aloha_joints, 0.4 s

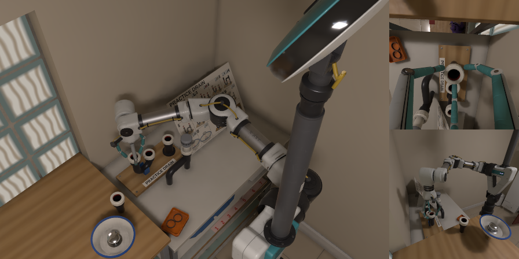R joints 103 11 -105 68 103 -81 82, 709 -16 173, 0 0 -100, 89 -46 0, 57, tips 0 -34 198, 31 18 199, -29 18 199. Torso joints 312. Base. Camera -142 495 1522, 44 -46 -77, -72 -69 0
[1.793, 0.192, -1.827, 1.180, 1.797, -1.420, 1.426, 0.33, 0.000, -0.034, 0.198, 0.031, 0.018, 0.199, -0.029, 0.018, 0.199, 0.312, 0.000, 0.000, 0.000]

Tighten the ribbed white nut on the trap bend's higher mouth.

[1.766, 0.201, -1.780, 1.184, 1.755, -1.447, 0.439, 0.34, 0.000, -0.036, 0.199, 0.032, 0.019, 0.199, -0.031, 0.018, 0.199, 0.312, 0.000, 0.000, 0.000]
